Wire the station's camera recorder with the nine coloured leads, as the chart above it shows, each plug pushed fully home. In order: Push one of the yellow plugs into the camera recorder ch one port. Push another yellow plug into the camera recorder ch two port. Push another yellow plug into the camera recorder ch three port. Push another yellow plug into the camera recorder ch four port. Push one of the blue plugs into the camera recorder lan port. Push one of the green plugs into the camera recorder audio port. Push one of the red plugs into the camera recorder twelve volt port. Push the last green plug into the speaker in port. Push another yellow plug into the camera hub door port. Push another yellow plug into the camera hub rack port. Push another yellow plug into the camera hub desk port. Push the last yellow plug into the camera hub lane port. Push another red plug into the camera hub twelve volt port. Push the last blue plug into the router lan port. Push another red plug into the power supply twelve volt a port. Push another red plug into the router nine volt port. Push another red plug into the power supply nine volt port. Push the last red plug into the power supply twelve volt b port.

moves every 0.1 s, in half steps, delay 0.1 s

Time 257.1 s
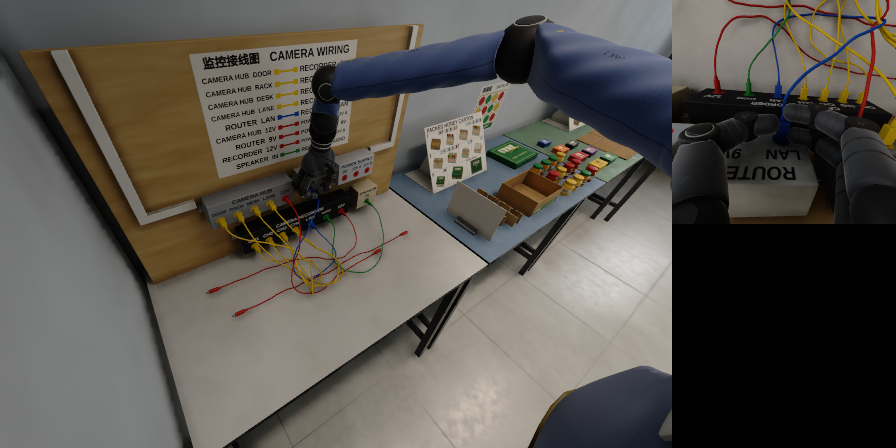C542 R492650453490599502420493440006t500483659i515508660m485515661e600531423

hold
hold
hold
R498494499
hold
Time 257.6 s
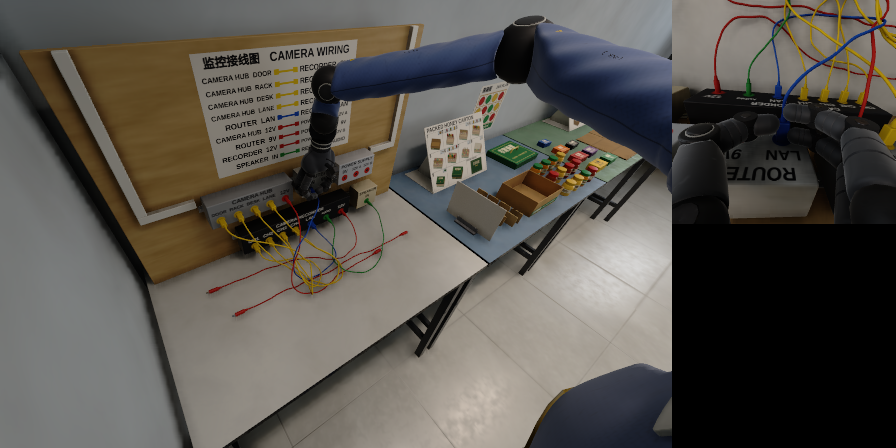C542 R492650453490599502420493440006t500483659i515508660m485515660e600531423

hold
R499496497
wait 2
Rt500518489i500486492m500484492
R502496496t500508494i500497496m500493495
Rt500497498i500510499m500504498
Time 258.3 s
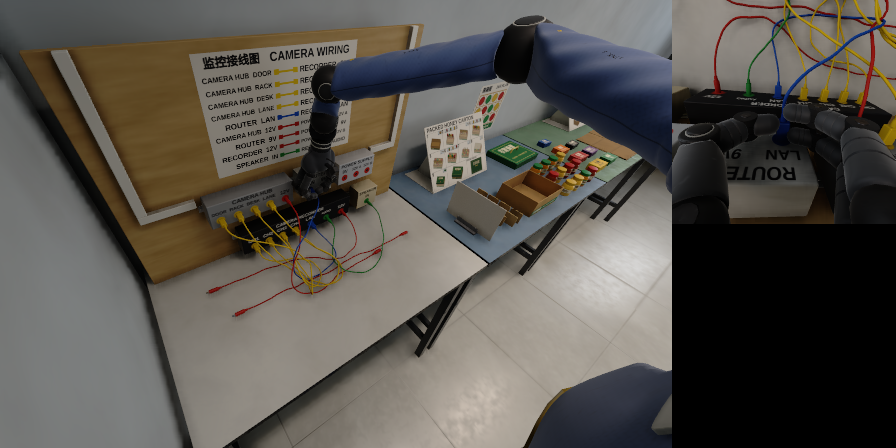C542 R492650453490599502420493440006t500483659i515508660m485515661e600531423

Rt500493500i500514500m500507499
R500494496t500492501i500514501m500507500
Ri500508501
R500496496t500498500i500502500
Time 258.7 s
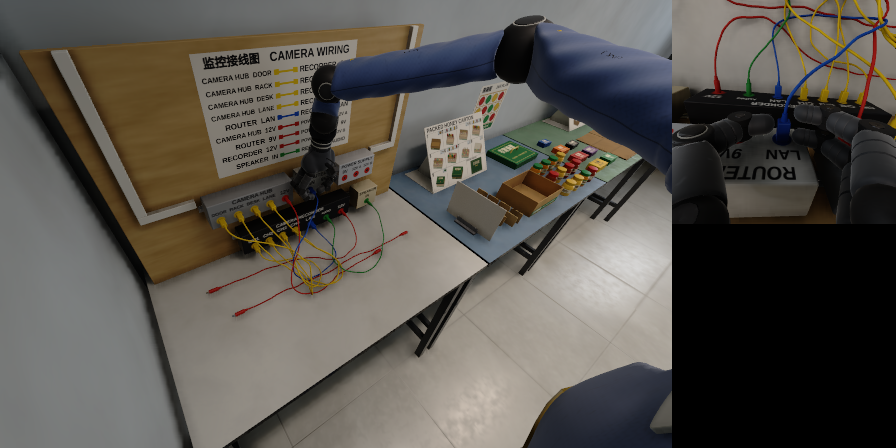C542 R492650453490599502420493440023t500476659i515522660m485522660e601531423

R502494496m500500501
R503478495t500501500
R508462493500502500500m500499500
R534454485500514500500
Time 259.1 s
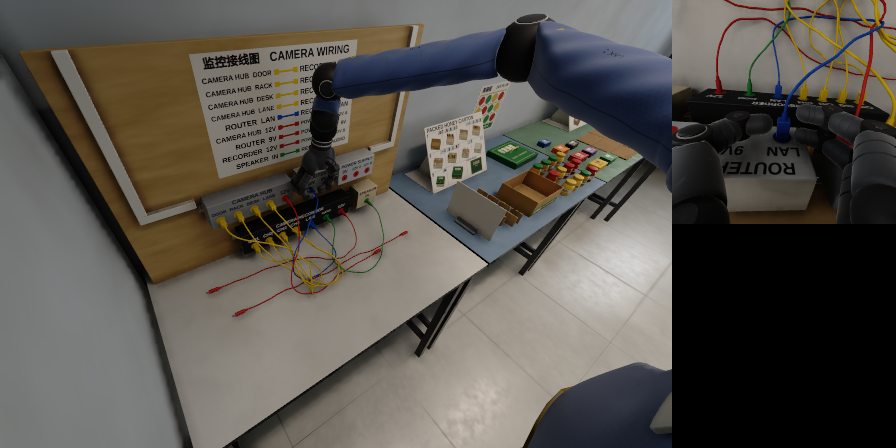C542 R493647453490599502420493440024t500476659i515523660m485523661e601530423

R560460476503528499500
R583486471503542499500e574500502
R588516469501552498500
R589538472501558498500
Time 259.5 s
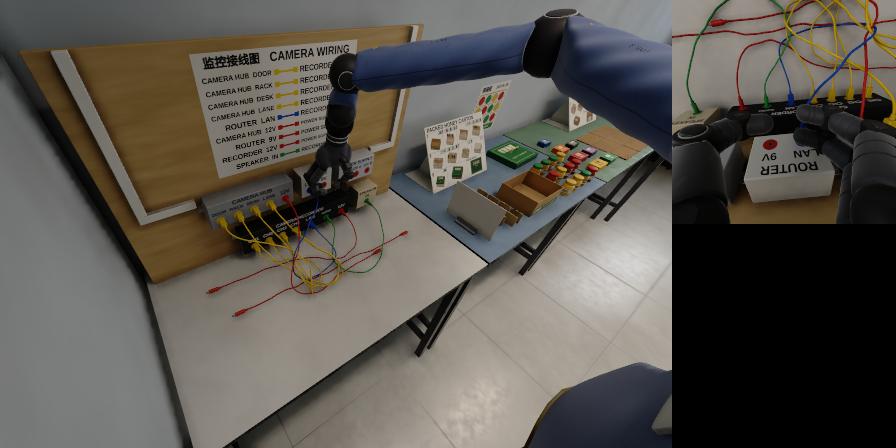C542 R504642449491599506410494456024t500476659i515523660m485522660e614528424

R584546472501560498500
R581552474502560496500
R578556475502560496500e542530496
R576560476502560496500e540530495
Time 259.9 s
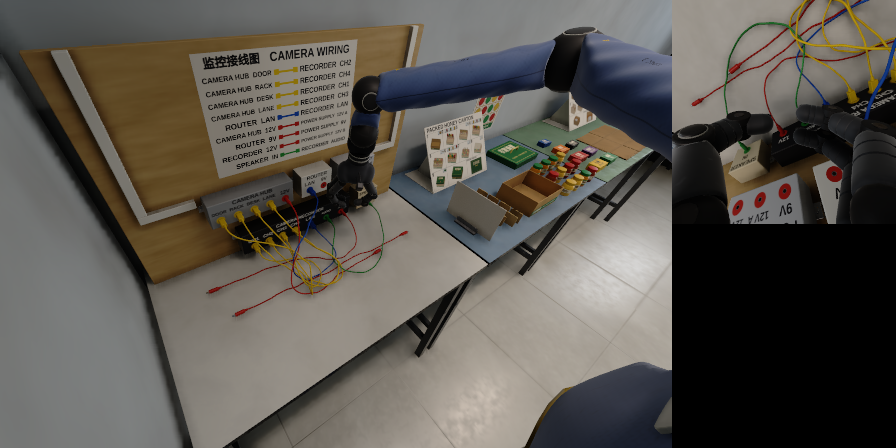C542 R522651444496599510400496497024t500476659i515523660m485522660e628534423

R575562478501560498500e538534494
R571568481499560497500e529542494
R566572483499560497500e520544494
R558578486500560496500e509544495
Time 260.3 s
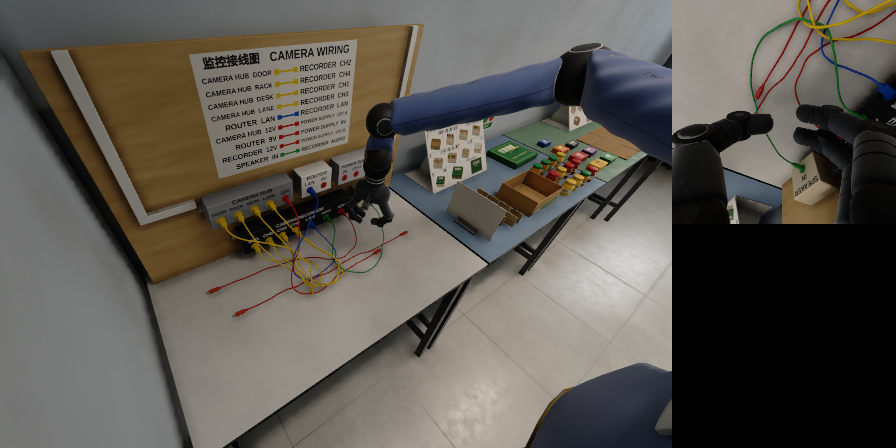C542 R540668440503599510411498546024t500476659i515523660m485522660e635541422

R549578486500556496500e504544495
R535572488501544498500e500542496
R521558492501530498500e497534496
R509532495500514500500e492522498
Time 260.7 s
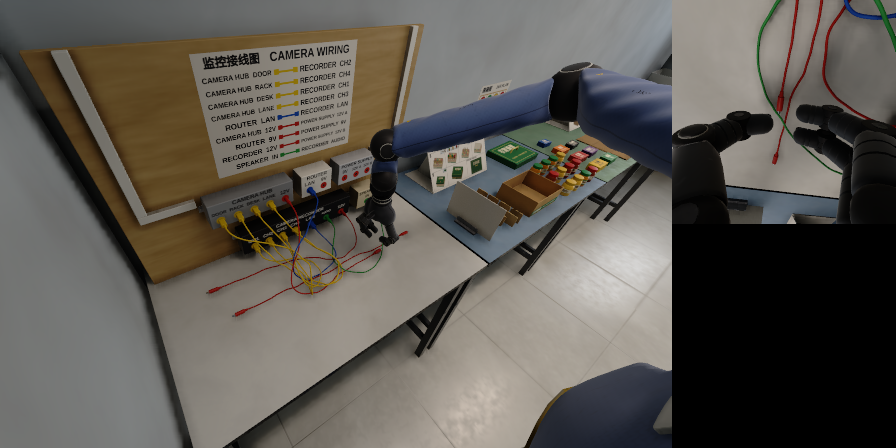C542 R549684438509599508433500575024t500476659i515523660m485522660e637549421

R503510495500504500500
R501496498
hold
hold
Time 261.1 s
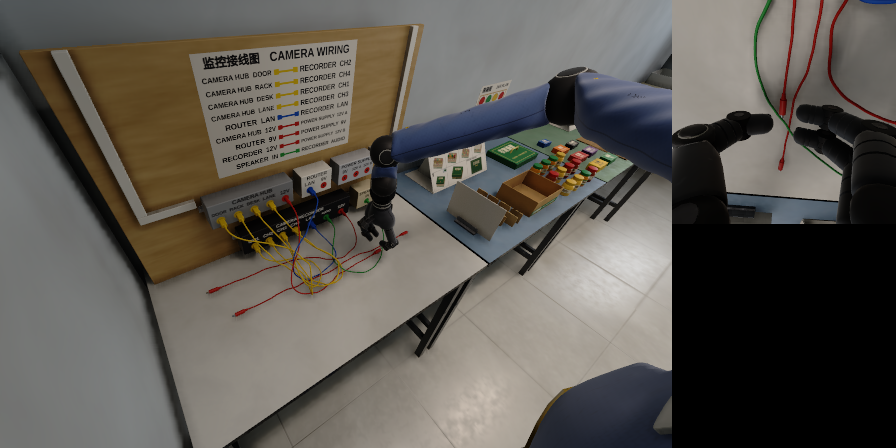C542 R550687438510599508436500577024t500476659i515523660m485522660e636551421

hold
R495512491499496502500t500501499i500499500m500499499
R492526485501492503500t500505498i500496499m500495498
R488532483501490503500t500502499i500499499m500498499
R487532485500490504500t500506497i500495498m500495498
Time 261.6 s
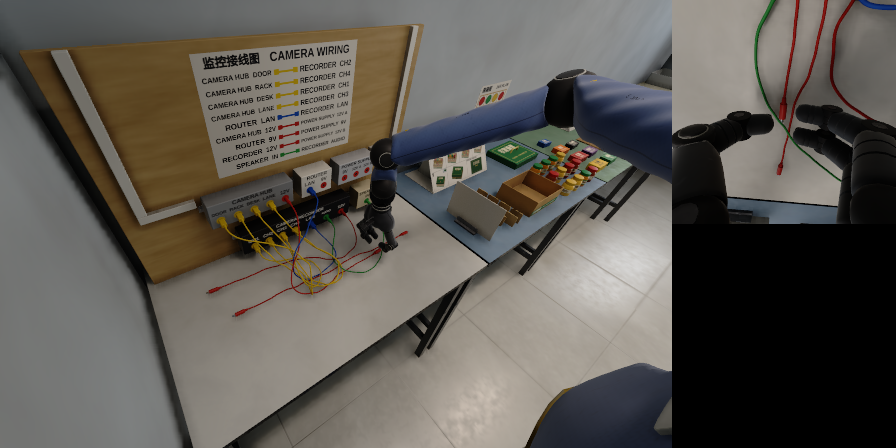C542 R549690437509599508434500575021t500478658i515521660m485521659e636553421

R492532489498490504500t500499501i500500501m500501501
R499534493498490504500
R505530498
R511526505501498503500e504512497
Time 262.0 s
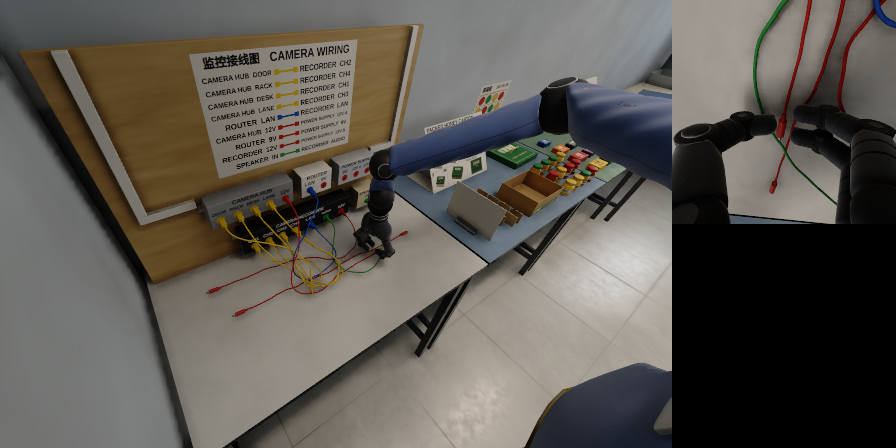C542 R547697435506600507429499571016t500480657i515519659m485519659e635557420

R515516510e505504498
R515506510
R511500505
hold
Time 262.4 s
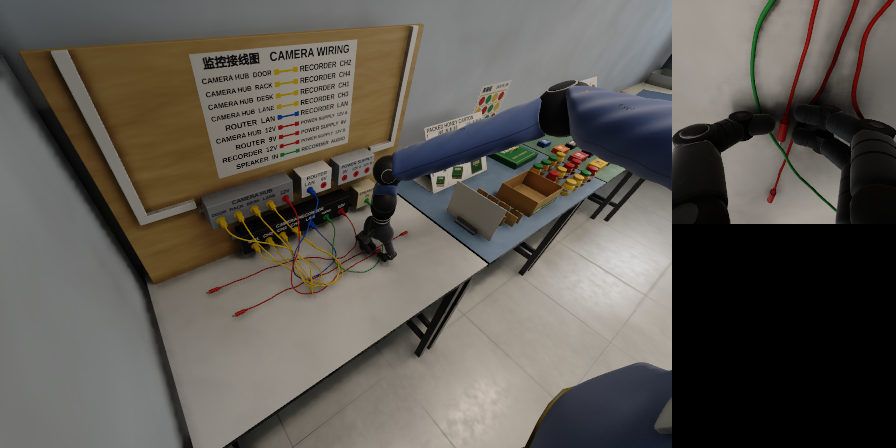C542 R550702437505600507428498570019t500479658i515520660m485520660e636558420

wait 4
R501496498
hold
hold
hold
R497500496t500505500i500495500m500495500
R498504495
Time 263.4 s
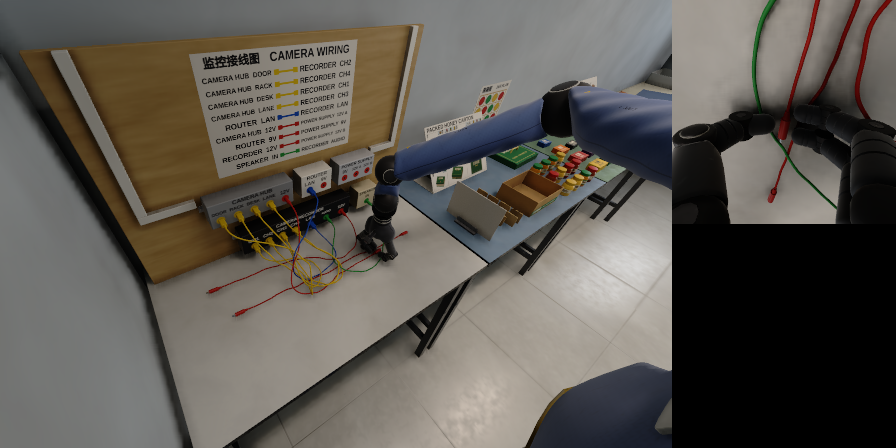C542 R551702437505600508428498570019t500479658i515520660m485520660e637558420

Ri500495500
R500502496t500503500i500495500m500495500
Rt500503500i500501500m500495500
Rm500495500
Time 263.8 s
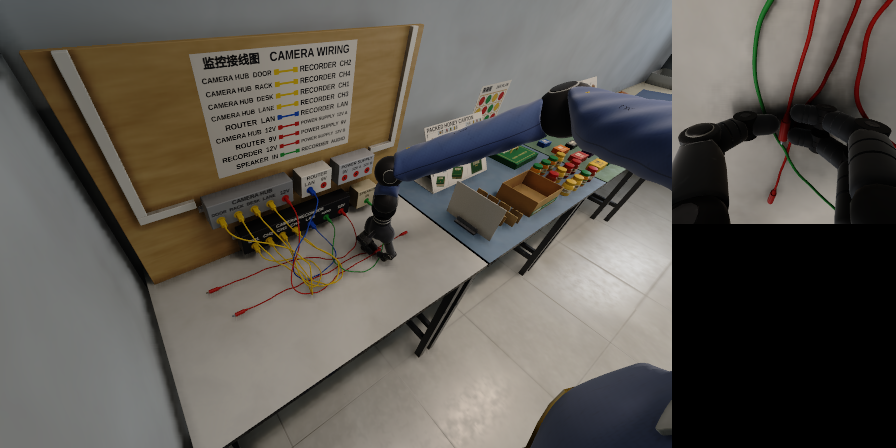C542 R550703437504600508428498570010t500483658i515516660m485515660e637558420

Rt500503500m500501500
Rt500499500i500500501m500499500
Rt500501499i500498500m500498499
Rt500501499m500497499
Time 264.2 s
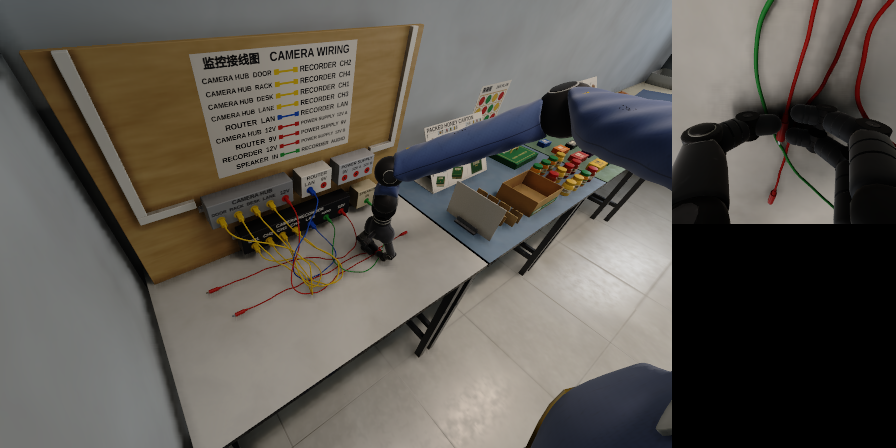C542 R550703437505600508428498570007t500485658i515517659m485513660e637558420

hold
Rt500502499i500498500
Rt500503499m500497499
Ri500497500
Rt500504498i500497499m500496498
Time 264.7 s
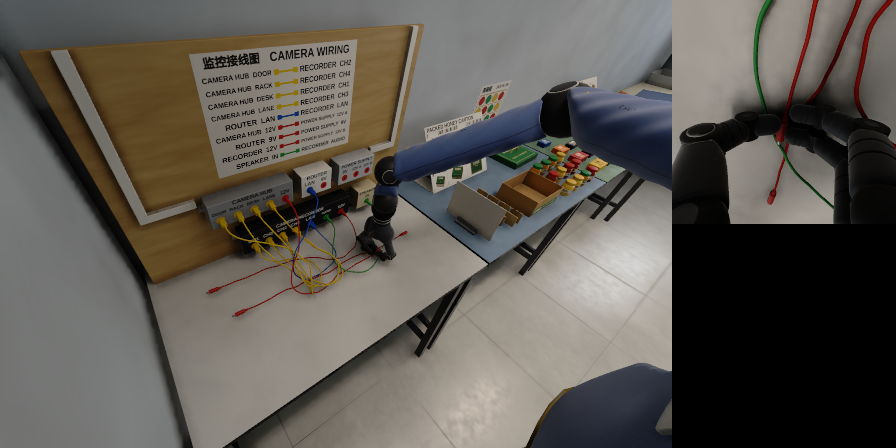C542 R550703437504600508428498570006t500485658i515515659m485512660e637558420

Rm500495498
R498496495t500505498i500497499
R495490493497500501500m500494498
R485486484489500510500t500506497i500497499
